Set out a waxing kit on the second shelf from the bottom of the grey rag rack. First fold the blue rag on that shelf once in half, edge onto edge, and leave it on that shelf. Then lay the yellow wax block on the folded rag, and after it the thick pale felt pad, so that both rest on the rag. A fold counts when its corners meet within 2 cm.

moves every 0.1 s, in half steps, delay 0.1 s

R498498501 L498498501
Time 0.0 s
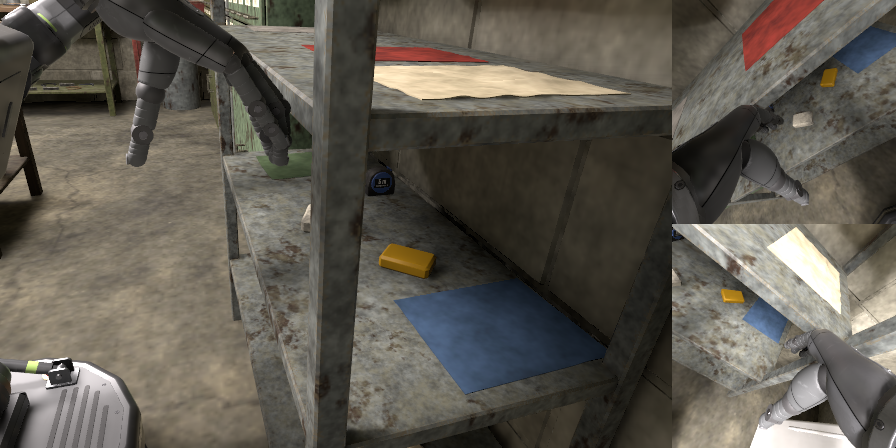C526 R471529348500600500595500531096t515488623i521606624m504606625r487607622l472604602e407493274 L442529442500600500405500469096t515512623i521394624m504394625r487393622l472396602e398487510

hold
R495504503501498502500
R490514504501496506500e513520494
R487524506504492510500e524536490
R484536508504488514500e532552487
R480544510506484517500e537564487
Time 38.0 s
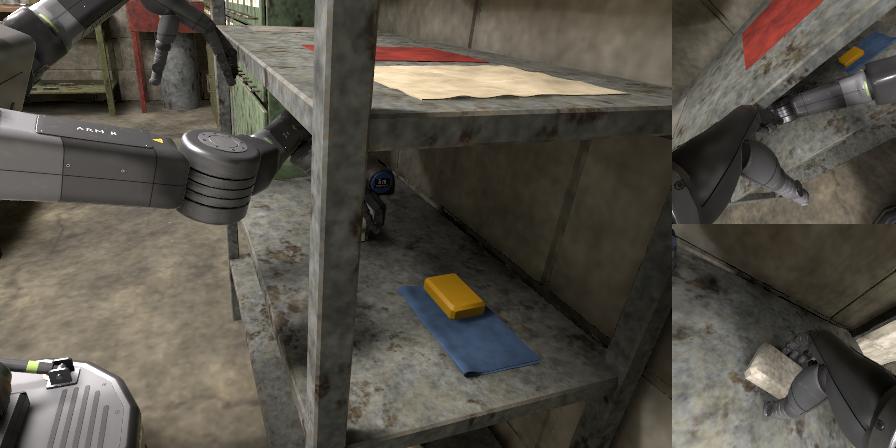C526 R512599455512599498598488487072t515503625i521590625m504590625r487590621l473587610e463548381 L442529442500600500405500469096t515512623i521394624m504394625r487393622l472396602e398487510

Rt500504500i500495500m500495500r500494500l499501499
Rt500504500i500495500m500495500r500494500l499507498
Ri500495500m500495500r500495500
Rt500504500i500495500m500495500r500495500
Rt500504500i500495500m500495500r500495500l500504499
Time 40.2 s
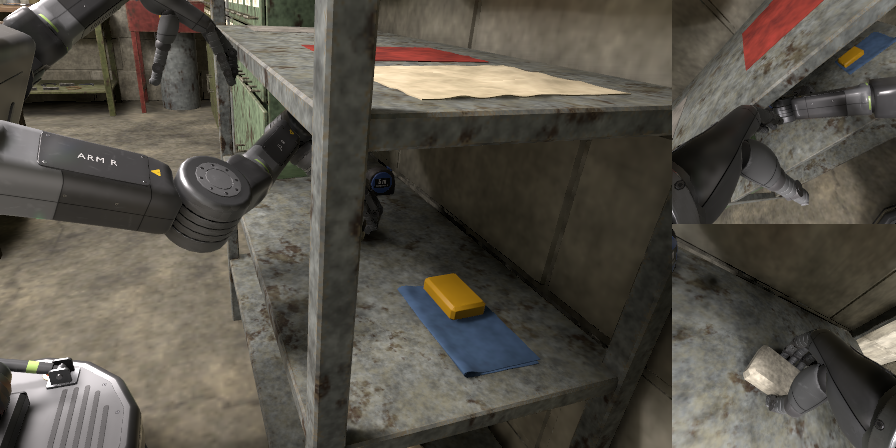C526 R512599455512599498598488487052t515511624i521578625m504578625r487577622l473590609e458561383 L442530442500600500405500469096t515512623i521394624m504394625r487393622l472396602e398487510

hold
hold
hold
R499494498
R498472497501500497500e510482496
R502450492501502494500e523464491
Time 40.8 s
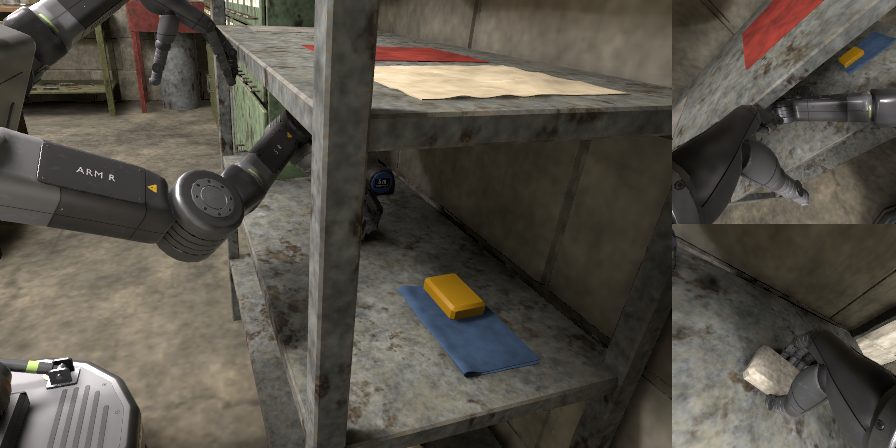C526 R512598455512599498598488487052t516511624i521578625m504577625r488576621l473590609e456563384 L442529442500600500405500469096t515512623i521394624m504394625r487393622l472396602e398487510

R513442468501510494500e535452476
R527454441500518496500e538458462
R540472416499524498500e533474451
R545488406500528500500e525492449
R548496399501530502500e519502448
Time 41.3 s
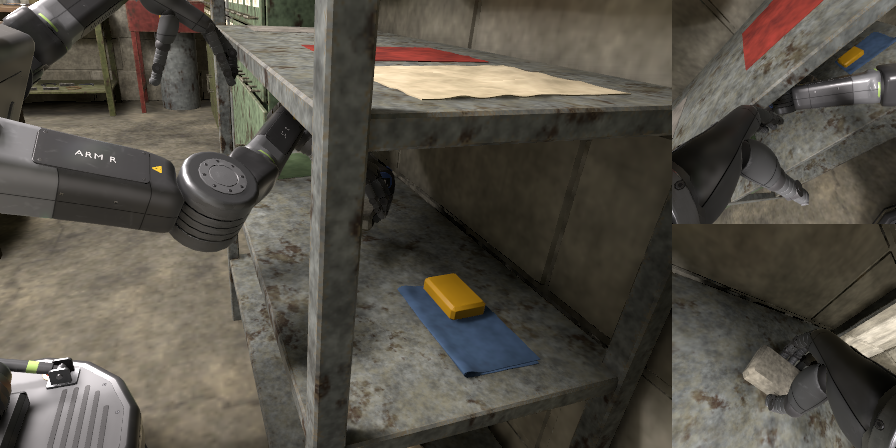C526 R518589443516599497595484475052t516511624i521578625m504577625r488576621l473590609e464555374 L442529442500600500405500469096t515512623i521394624m504394625r487393622l472396602e398487510

R547498401500530500500e517502452
R547498398500530500500
R547498401500530500500
R548498399498530501500
R548498399498530501500
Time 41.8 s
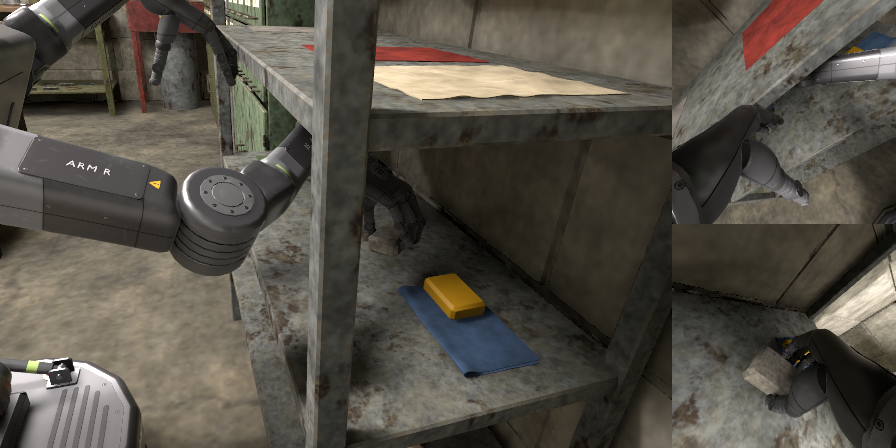C526 R529589419514599493586485451052t516511624i521578625m504577625r488576621l473590609e467556362 L442529442500600500405500469096t515512623i521394624m504394625r487393622l472396602e398487510

R547498398500530500500
R546498399500530500500e508488464
R548498399500530500500e509484469
R548496399499530498500e509482476
R547498401499530498500
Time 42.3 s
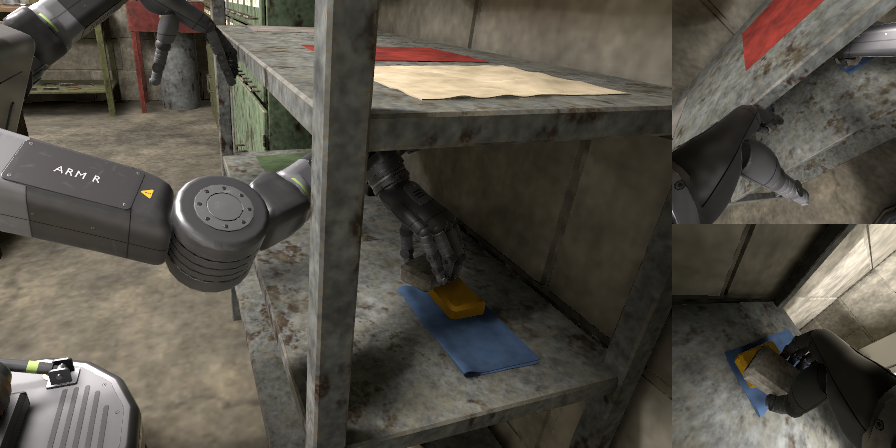C526 R541589394511599490571485431052t516511624i521578625m504577625r488576621l473590609e469553353 L442529442500600500405500469096t515512623i521394624m504394625r487393622l472396602e398487510

R546496403499530498500
R541496411500526500500
R535500424500522500500
R525512445504516502500
R515522467507510503500
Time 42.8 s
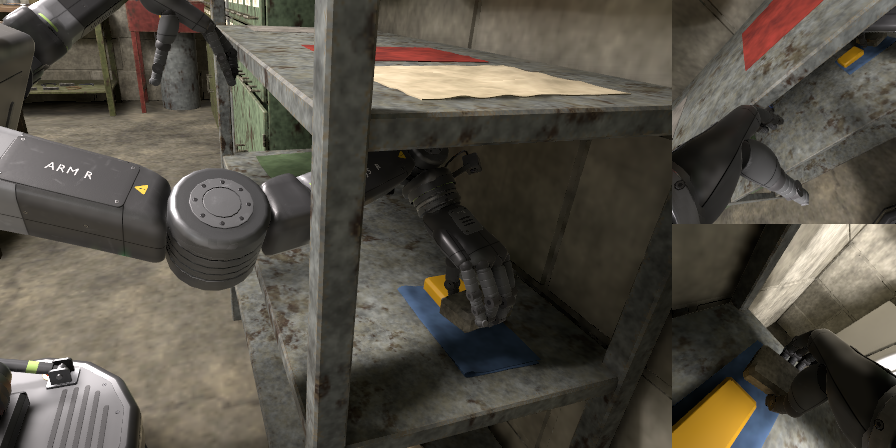C526 R551589373508599488554485417052t516511624i521578625m504577625r488576621l473590609e470550351 L442529442500600500405500469096t515512623i521394624m504394625r487393622l472396602e398487510

R503520486
hold
R497498499
hold
hold
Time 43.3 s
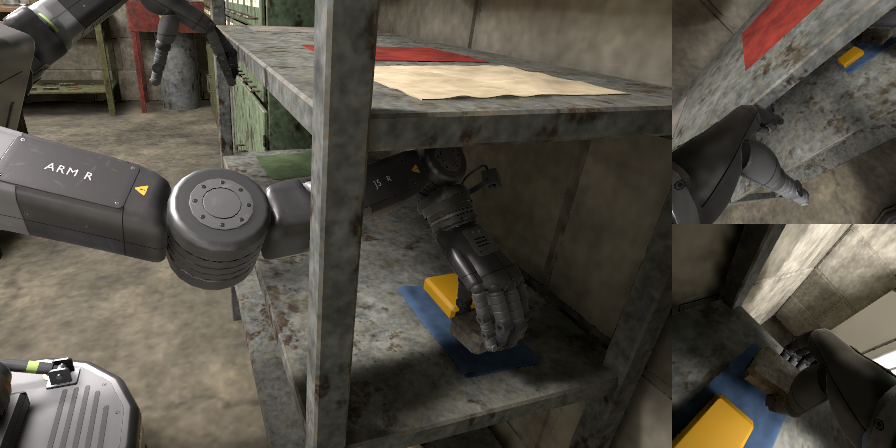C526 R553593370507599490552488416052t516511624i521578625m504577625r488576621l473590609e470551351 L442529442500600500405500469096t515512623i521394624m504394625r487393622l472396602e398487510

R502506503
R505516504
R507522507498500501500
R506518506
R502510503
